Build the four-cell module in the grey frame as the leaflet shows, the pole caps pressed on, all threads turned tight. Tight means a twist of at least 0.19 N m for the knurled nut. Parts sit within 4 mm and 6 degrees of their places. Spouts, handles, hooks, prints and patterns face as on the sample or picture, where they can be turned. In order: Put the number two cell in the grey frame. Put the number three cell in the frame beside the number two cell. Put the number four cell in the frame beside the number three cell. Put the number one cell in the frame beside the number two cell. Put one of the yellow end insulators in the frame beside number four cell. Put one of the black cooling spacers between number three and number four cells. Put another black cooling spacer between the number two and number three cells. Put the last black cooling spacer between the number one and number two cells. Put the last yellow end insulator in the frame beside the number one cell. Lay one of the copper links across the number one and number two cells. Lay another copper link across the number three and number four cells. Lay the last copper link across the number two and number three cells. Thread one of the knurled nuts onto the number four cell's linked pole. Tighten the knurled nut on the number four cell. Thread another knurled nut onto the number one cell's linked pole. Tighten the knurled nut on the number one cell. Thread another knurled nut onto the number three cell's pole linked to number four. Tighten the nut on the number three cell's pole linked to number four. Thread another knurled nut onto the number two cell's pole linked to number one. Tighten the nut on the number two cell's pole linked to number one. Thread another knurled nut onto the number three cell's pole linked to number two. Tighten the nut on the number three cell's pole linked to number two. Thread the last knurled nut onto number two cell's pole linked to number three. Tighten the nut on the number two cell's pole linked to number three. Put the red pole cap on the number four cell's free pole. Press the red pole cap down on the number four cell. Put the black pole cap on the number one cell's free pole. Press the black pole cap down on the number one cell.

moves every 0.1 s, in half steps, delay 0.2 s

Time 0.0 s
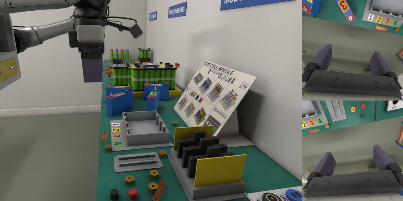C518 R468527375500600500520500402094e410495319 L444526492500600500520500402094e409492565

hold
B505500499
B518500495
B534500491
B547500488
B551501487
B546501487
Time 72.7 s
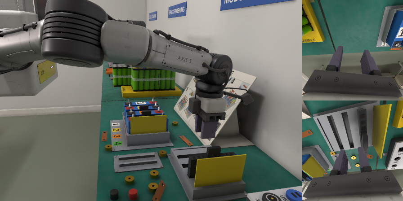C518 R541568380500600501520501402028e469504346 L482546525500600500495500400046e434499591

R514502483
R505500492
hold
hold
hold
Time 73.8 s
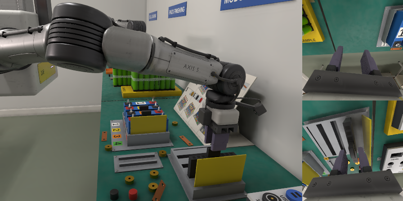C518 R544574375500600500520500402028e470507347 L482546526500600500495500400046e434499591

hold
R500502500
R500500500499500502478
hold
R500500500500500500500
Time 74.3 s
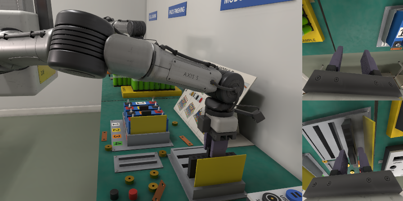C518 R544577375500600500520500402028e471508347 L482546525500600500495500400046e434499591

hold
R500500500
hold
hold
hold
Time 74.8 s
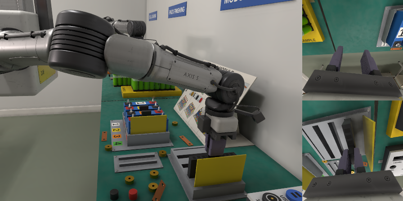C518 R544577375500600500520500402011e471508347 L482546526500600500495500400046e434499591

R500486500
R500472500
R500462500
R500458500
R499448504
R496440509
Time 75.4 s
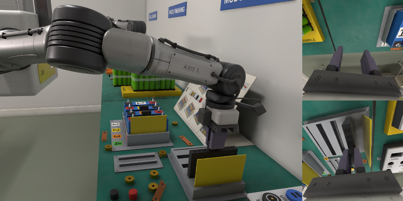C518 R544570375500600500520500402011e470505347 L482546525500600500495500400046e434499591

R486434525e491462499
R473430545
R458442571
R448460590
R442470603e502470516
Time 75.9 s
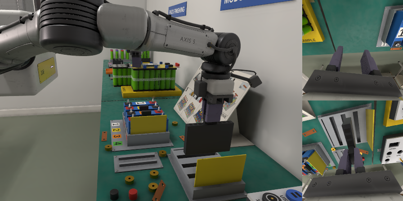C518 R537552387500600500520500402011e467496346 L483546525500600500495500400046e434499591

R440476606e506468523
R439480608e512470532
R439482608e515474536
R439482608e518474543
R439480608e519474548
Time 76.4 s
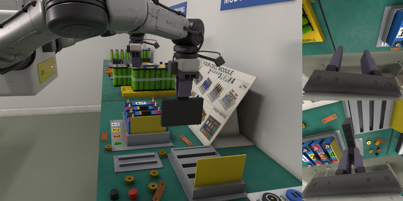C518 R521546416500600500520500402011e469489353 L482546525500600500495500400046e434499591

R440480606e520472556
R439480608e521472564
R439480608e519472570
R438482605e517472576
R442486600e515474576
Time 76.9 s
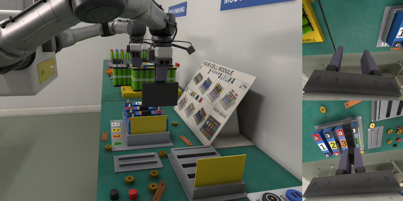C518 R505541445500600500520500402011e475481369 L482546526500600500495500400046e434499591

R446496594e515482576
R457516577e514496566
R467536557e514508555
R479548536e515516536
R490548520e514520523
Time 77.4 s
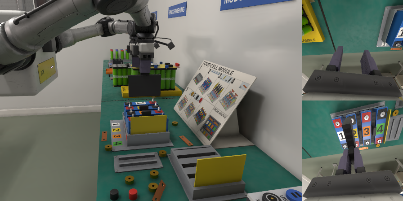C518 R493544465500600500520500402011e479478387 L482546526500600500495500400046e434499591

R496536507e508516510
R499522502
R500510500
hold
hold
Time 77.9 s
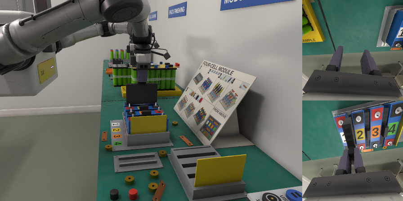C518 R492552468500600500520500402011e481481391 L482546525500600500495500400046e434499591

hold
R501506498
R501514498
R500522500
R500528500
R500540500
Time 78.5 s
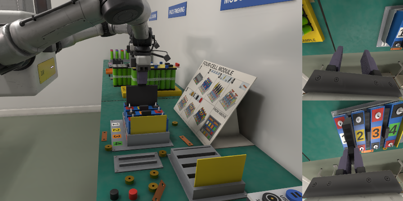C518 R492556468500600500520500402011e482483391 L482546525500600500495500400046e434499591

R500548500
R500544500
R500536500e506514506
R500536500e506514509
R500540500e507520507
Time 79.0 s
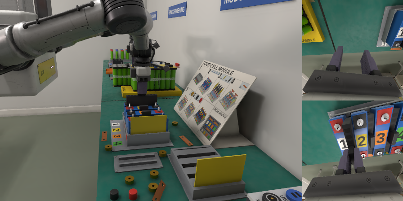C518 R492566468500600500520500402011e484489393 L482546526500600500495500400046e434499591

R500542500e507522507
R500540500e506522509
R500528500e505516508
R500518500500500500511e503510502
R500508500e502504501
